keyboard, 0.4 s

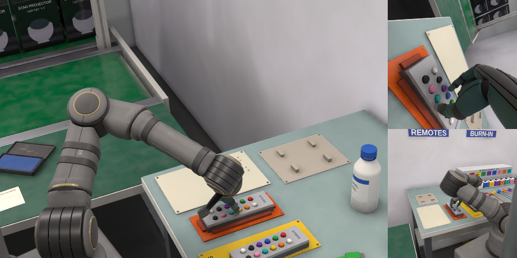R 15 928 1099, 35 93 14, -38 0 92, 17, tips 13 19 104, 13 60 105, 5 36 62. Base. Camera 965, -4 55 84, 100 8 0

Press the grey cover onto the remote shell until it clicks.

> a1 f10 s1 z2
